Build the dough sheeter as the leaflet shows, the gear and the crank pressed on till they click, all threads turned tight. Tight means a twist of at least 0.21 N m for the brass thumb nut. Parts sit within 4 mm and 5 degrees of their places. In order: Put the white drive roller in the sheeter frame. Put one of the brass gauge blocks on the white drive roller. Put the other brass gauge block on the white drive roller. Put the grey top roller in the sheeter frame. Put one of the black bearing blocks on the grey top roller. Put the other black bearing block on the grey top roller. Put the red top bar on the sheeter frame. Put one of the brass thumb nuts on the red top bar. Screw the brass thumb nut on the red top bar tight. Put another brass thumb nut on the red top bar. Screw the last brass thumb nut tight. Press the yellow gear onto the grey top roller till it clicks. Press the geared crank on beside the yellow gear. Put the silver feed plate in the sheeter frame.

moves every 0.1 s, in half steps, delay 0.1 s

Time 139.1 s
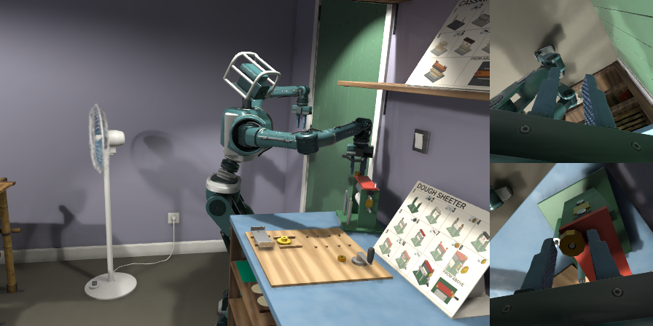C513 R631605678499600500596501470036e567565641 L587577836500600500583500444026e525533875

R502500499501434502500
R500500500501404502500
R500500500500390500500
R500500500502386499500e499496498
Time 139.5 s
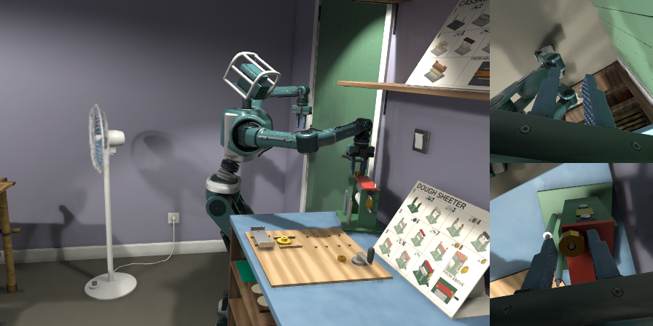C513 R631605678499600500597501523036e567566641 L588577836500600500583500444026e525533875

R500500500501384502500
R500500500501384502500
R500500500500386500500
R500500500500386500500e499494498
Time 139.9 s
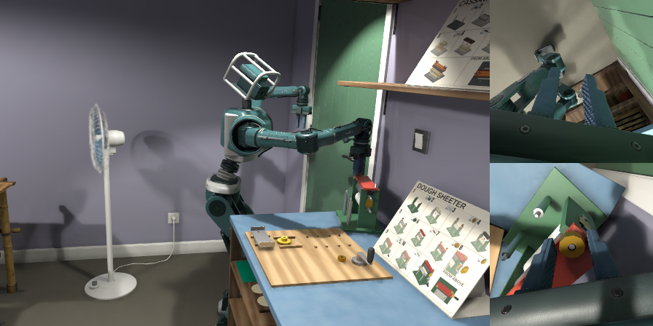C513 R631605678499600501548500588036e567566641 L587577836500600500583500444026e525533875

R500500500500386500500
R500500500501384502500
R500502500501384502500
R500500500500386500500
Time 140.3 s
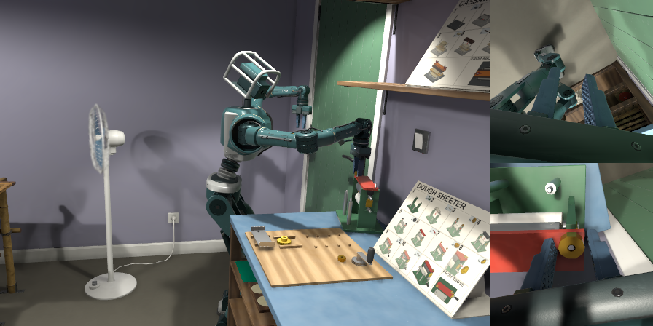C513 R631605678499600501467499594036e567565641 L587578836500600500583500444026e525532875

R500500500500386500500
R500500500500384500500e500496500
R500500500500384500500
R500498500500384500500
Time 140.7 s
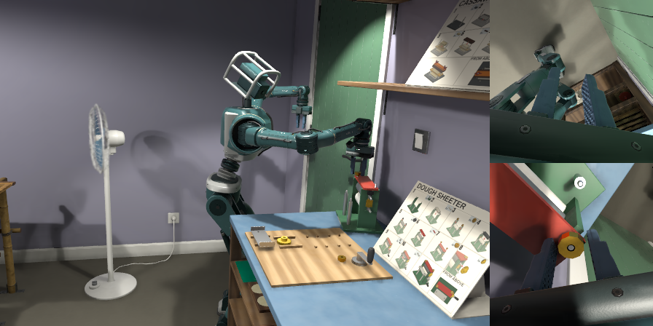C513 R631605678499600501408499539036e567565641 L588577836500600500583500444026e525532875

R500500500501386502500
R500500500501386502500
R500500500500386500500e500496500
R500500500500386500500
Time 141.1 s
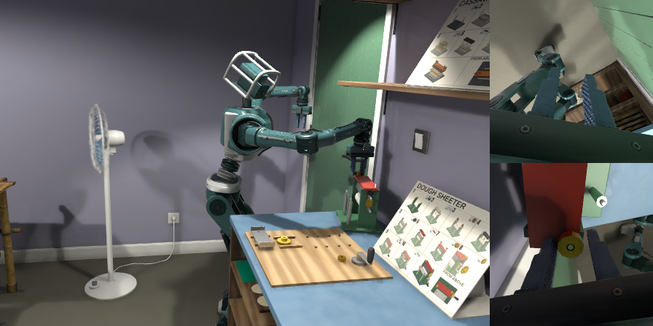C513 R631605678499600501409499458036e567565641 L588577836500600500583500444026e525532875

R500500500500386500500
R500500500500394500500
R500500500500432500500
hold
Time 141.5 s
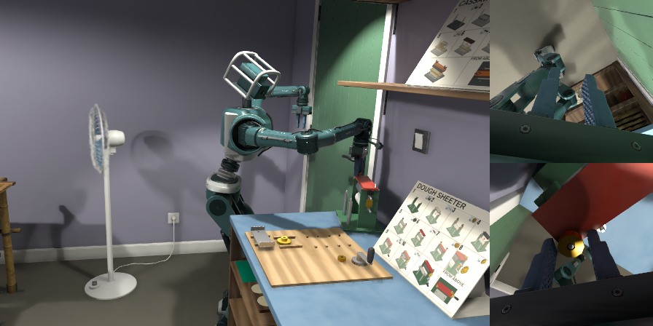C513 R631605678499600500464500407036e567566641 L588577836500600500583500444026e525533875

R500500500500496500500
R500500500500500500476
hold
hold
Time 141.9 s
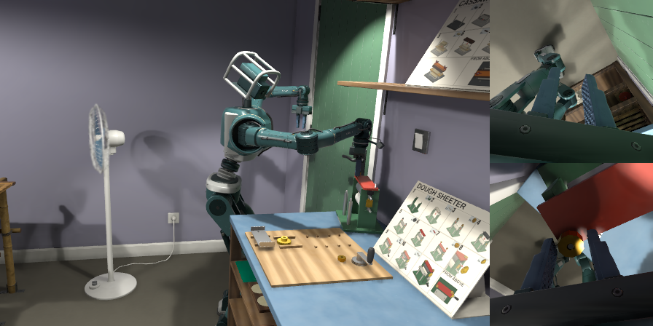C513 R631605678499600500469500405032e567566641 L588577836500600500583500444026e525533875

hold
hold
hold
R500500500500506500500
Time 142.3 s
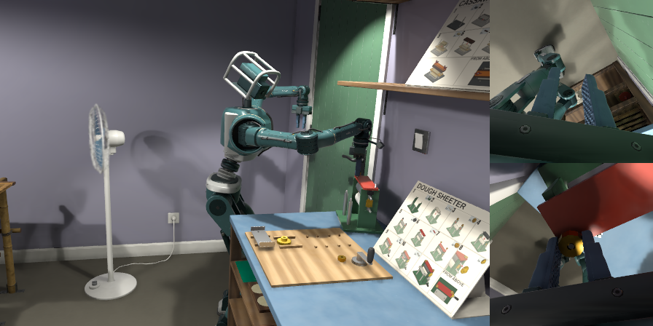C513 R631605678499600500469500405025e567566641 L588577836500600500583500444026e525533875

R500500500500530500500e496494498
R500500500500560500500
R499500498500588500500
R499500498500606500500
